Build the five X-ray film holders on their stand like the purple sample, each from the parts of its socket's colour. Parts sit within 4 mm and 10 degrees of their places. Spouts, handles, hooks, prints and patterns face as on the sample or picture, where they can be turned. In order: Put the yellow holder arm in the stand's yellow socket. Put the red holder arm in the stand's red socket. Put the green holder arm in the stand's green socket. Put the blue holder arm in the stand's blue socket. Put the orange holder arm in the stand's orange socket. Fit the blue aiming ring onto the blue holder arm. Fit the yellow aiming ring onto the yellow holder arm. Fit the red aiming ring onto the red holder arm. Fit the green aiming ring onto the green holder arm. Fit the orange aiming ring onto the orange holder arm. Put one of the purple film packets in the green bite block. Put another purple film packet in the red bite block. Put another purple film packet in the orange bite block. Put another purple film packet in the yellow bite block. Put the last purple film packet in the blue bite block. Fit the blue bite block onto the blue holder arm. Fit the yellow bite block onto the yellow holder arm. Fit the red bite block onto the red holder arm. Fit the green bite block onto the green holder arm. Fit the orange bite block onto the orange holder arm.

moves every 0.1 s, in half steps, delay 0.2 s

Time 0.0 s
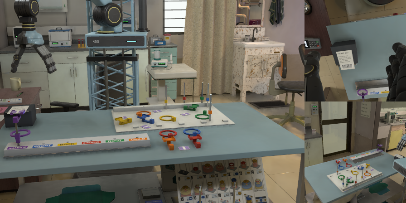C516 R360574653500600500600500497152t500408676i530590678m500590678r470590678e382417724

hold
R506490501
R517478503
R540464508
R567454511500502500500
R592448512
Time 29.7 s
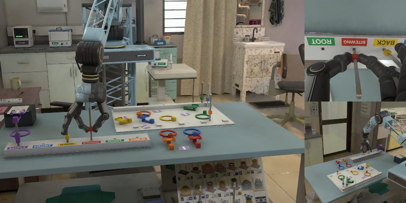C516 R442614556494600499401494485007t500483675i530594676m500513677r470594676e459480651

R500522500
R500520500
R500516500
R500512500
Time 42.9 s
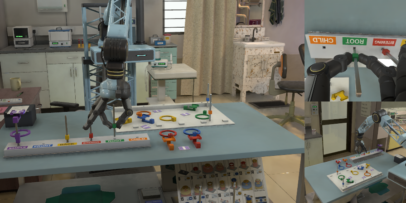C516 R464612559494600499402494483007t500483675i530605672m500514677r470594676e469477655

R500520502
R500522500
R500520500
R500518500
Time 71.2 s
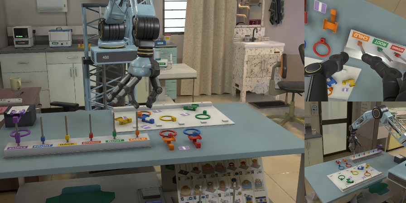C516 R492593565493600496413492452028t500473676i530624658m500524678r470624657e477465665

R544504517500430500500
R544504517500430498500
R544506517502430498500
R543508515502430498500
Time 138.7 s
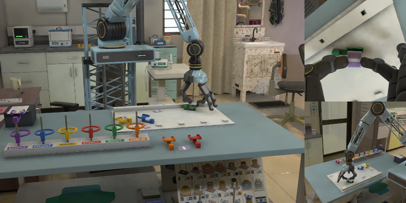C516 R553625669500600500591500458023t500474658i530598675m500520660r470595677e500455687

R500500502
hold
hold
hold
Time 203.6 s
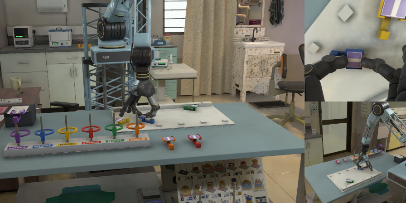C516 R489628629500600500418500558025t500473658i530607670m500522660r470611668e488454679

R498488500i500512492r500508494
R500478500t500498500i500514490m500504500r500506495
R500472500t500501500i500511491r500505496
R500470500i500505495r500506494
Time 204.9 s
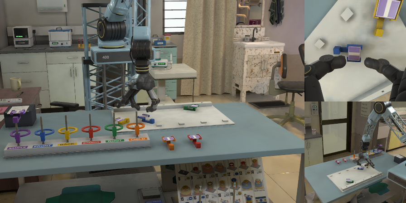C516 R489620629500600500418500558037t500469658i530623659m500529660r470624657e487450684

Rt500450512m500552511
Rm500536502
Rt500482498m500517498
Rt500489497
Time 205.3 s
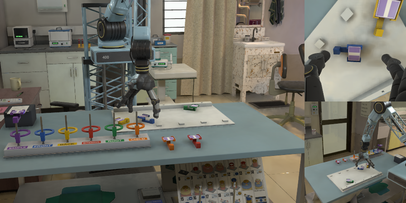C516 R489620629500600500418500558135t500422679i530623659m500581680r470624657e487450684

Rm500502499
R500498500t500498499i500502498m500499500
R500490500500490500500t500504499m500495499
R500480498500478500500t500508500m500492500
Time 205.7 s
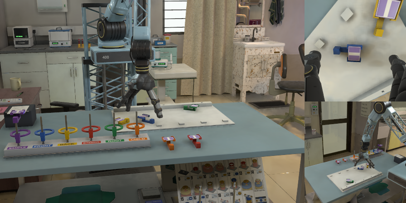C516 R489620629500600500418500558152t500408676i530623659m500590678r470624657e487450684

R502476498500462500500t500510500m500490500
R504480496500448500500t500510500m500490500
R506484497500436500500t500509500m500489500
R504486496500432502500t500507499m500489499
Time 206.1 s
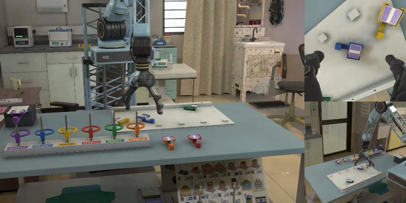C516 R490617629500600500408500540139t500418677i530622659m500580679r470624657e485447685

R506488497500430502500t500506499m500489499
R507490495500430500500t500506500m500489500
R505492494500432500500t500507500m500490500e461494490
R502492496500432500500t500508500m500489501e461494490
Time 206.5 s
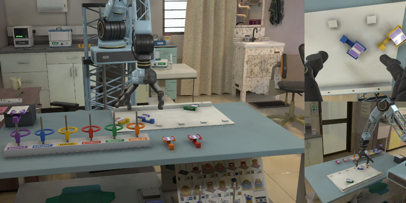C516 R491614628499600500400499491117t500426676i530622659m500566678r470624657e481445685

R504492496500430500500t500509499m500489500
R506494497500430500500t500509500m500488500
R506496497500432500500t500509500m500488500
R504496496500432500500t500509500m500488500
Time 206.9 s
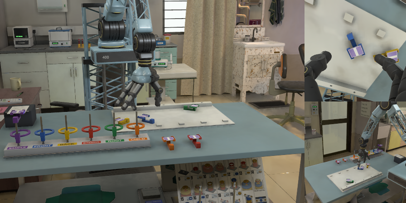C516 R492612627499600499418499443096t500435676i530622659m500554678r470624657e473444684

R504496496500432500500t500509500m500489500
R504496496500430500500t500509500m500488500
R504496496500430500500t500509500m500488500
R504498496500432498500t500510500m500488500
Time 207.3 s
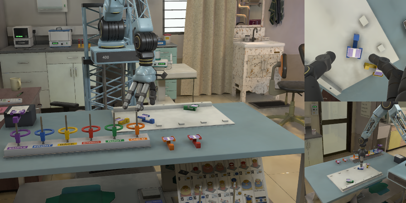C516 R493611626499600499462498408070t500445676i530622659m500538678r470624657e466444681

R506498497500432498500t500511500m500495500
R504498496498430500500t500512500m500495500
R506498497498430500500t500512500m500496500
R506498497500432500500t500512500e458508483
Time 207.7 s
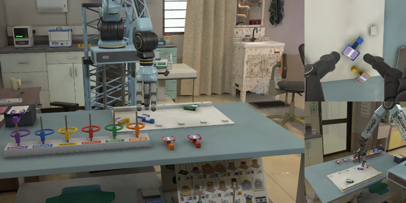C516 R494611625500600499505499400051t500455676i530622659m500529678r470624657e461445679

R505500494500432500500t500512500
R503500494500430498500t500502499m500496499
R504500496500430498500t500505498i500500499m500490497r500496503
R504500496500432500500t500503500i500503497m500500499r500501500
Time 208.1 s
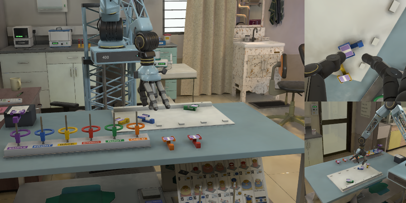C516 R495611624501600498559498419033t500468676i530622659m500525678r470624657e451447675

R504502496498432500500t500504501i500503497m500503501
R506502497498430500500t500503501
R504502496500430500500t500502500m500497500r500501500
R504502496500432500500t500502500i500503497m500501500
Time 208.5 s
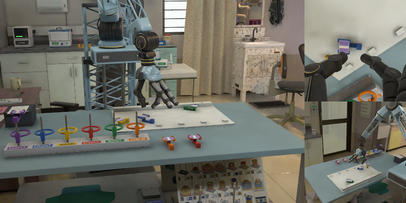C516 R496611624502600499591498459029t500471676i530620661m500524678r470624657e444450672

R504504496500432498500m500501500
R504504496500430498500e454528477
R503504494500430500500i500503497r500502498
R505506494500430500500i500503497
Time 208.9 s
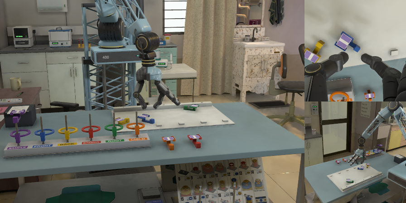C516 R497612623503600500600497508028t500473676i530619662m500524678r470623659e436454668

R506508497500432500500i500503497
R506510497500432498500i500507494
R505512494500434498500
R504516496500440500500e472536477
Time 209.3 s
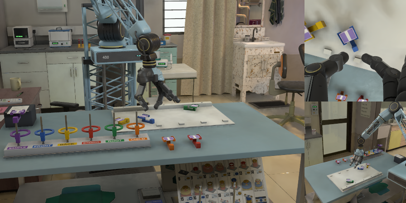C516 R499613622502600502583497556028t500473676i530618663m500524678r470623659e429461663

R504518498500454500500i500503497
R502518498500470500500
R500512500498486500500
R500506500498496500500
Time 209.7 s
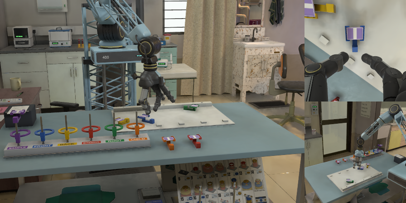C516 R499617622502600503560496580028t500473676i530624657m500524678r470623659e425466659

hold
hold
R500516500
R500532502502502500500
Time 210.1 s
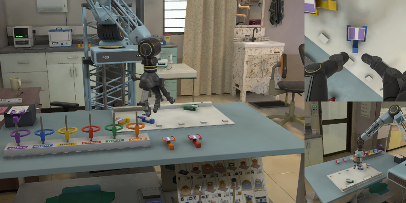C516 R499618621502600502557497582028t500473676i530625657m500524678r470623659e425467659

R502542502
R500542500
R500534500
R500524500
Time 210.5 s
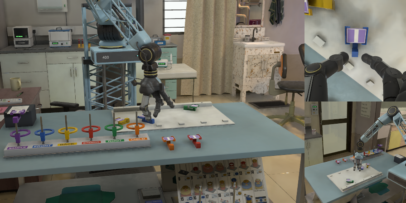C516 R499625622502600503558496581028t500473676i530625657m500524678r470623659e427472655

hold
R500504502
hold
hold
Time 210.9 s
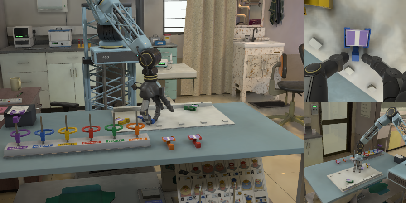C516 R499628622502600503558497582027t500474676i530625657m500524678r470623659e428474654

Rt500503500m500497500r500502498
R500506502t500507500m500493500
Rt500510500m500490500
Rt500503499i500499501m500496499r500502498
Rt500511496i500495505m500485494r500499500
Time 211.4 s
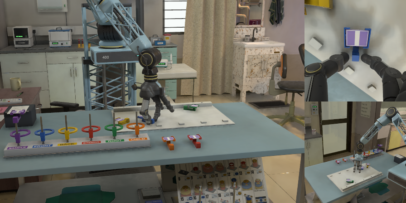C516 R499628621501600502558497582024t500475676i530625657m500522678r470622659e429473654

R500504502t500518492i500493506m500474487r500496503
R500496500t500523490i500493506m500468483r500494505
R496484500500502500500i500492506m500469484r500494504
R487472491500504500500t500521491i500492506r500495503
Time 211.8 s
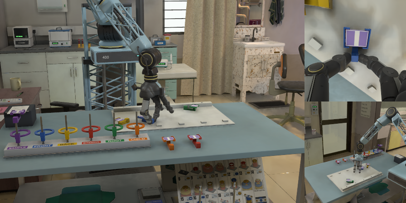C516 R499629622501600503558497582010t500481674i530621660m500515676r470618663e429473654

R474466481500506500500i500492506r500496503
R451460467502510500500i500492505r500492505e450486517
R433454452500514500500i500492505e437486521
R418452443500518500500r500496502e435486523
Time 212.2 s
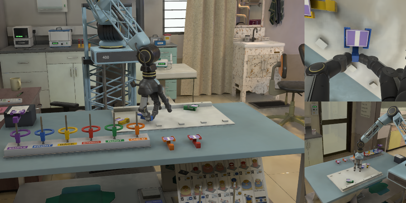C516 R496623619501600503560497580009t500482674i530611668m500515676r470611668e423470657

R410456438500520500500i500493504r500497502
R409458434502522500500r500496502
R407460434502522500500
R407462434500520500500i500497501r500498501
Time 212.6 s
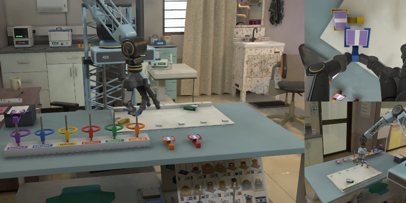C516 R481614609502600502569497572009t500482674i530604672m500515676r470604672e413467661

R407464434500520502500r500498501
R407466432500522502500i500497501r500498501e459508512
R407466432500522502500i500496501
R403468433500522502500
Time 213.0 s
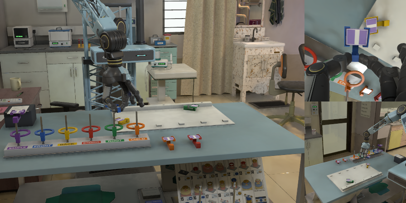C516 R461606595502600503579496561009t500482674i530599675m500515676r470601674e403467665

R405470433500520500500
R407472434500520500500
R405474433500522502500e474524497
R405472431500522502500
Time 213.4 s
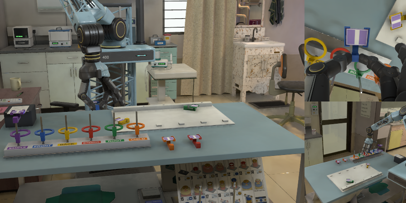C516 R439599579503600503588496546009t500482674i530594676m500515676r470599675e394471667

R405476431500522502500
R403478431500522502500
R405482433500520502500
R410486436498520502500
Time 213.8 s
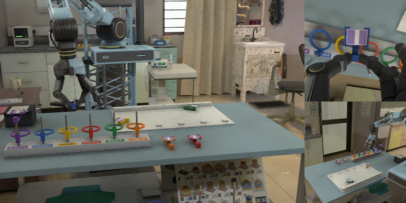C516 R422594566503600503594496534009t500482674i530594676m500515676r470599675e391476665

R420494443498518502500e490550477
R440504457500514502500
R461512472500508502500
R483510486
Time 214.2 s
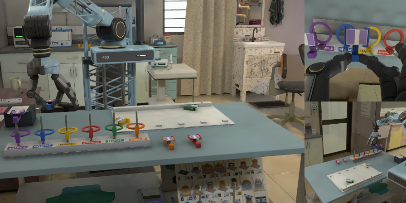C516 R403590553503600503598497520009t500482674i530594676m500515676r470599675e389485660

hold
hold
R502510496512500497500
R503520492523498496500
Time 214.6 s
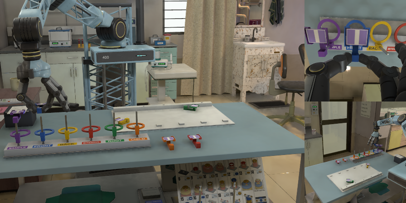C516 R398592549503600503599497516009t500482674i530594676m500515676r470599675e389490658

R505526492518498498500
R504516498
R502508504502500500500
R500510500
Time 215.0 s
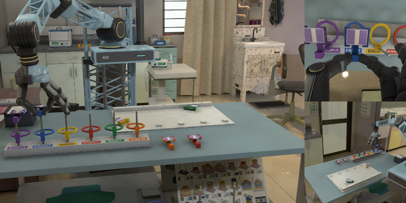C516 R398596548504599513598494517009t500482674i530594676m500515676r470599675e393500652

hold
R500504502
hold
hold
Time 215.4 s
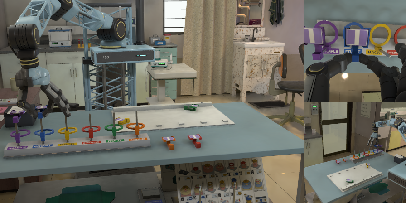C516 R398597548504599514598493517009t500482674i530594676m500515676r470599675e394502651

hold
R500508500
R500514500
R500522500
R500528502
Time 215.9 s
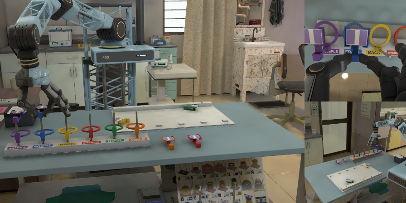C516 R398597549504599514598493517009t500482674i530594676m500515676r470599675e394502651

R500530502
R500530502
R500524500
hold
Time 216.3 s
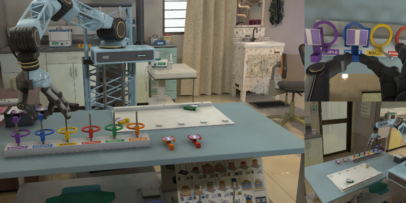C516 R398600549504599514598494517009t500483674i530594676m500515676r470599675e394503651

R500516502
R500512502
R500508502
R500506502
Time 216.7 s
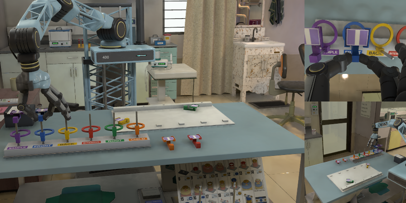C516 R398600549504599514598494517009t500483674i530594676m500515676r470599675e394503651

hold
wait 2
R500502500t500510496m500483493
R500498500t500499500m500499500
R500498500m500501500
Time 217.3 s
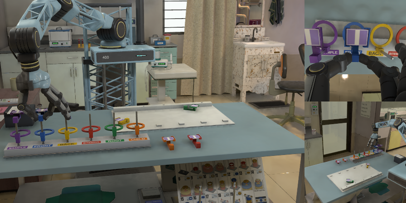C516 R398600549504599514598493517009t500482674i530594676m500515676r470599675e394503651

hold
Rt500500499
R500498500t500499500i500502499m500501500r500502499
R500490502t500496500m500504500
R500478502t500496500
R502464502500504500500i500503499r500502499
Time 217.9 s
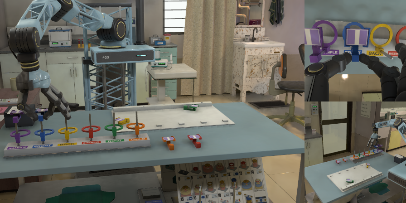C516 R398599549504599514598493517014t500480674i530595676m500518677r470599675e394503651

R505456507500510500500t500497501i500515492m500503501r500513492
R518456520498528500500t500497501i500520489r500518488
R529458531498546500500i500519488m500503501r500518487
R538470540498558500500t500498501i500515489r500513490e484430538
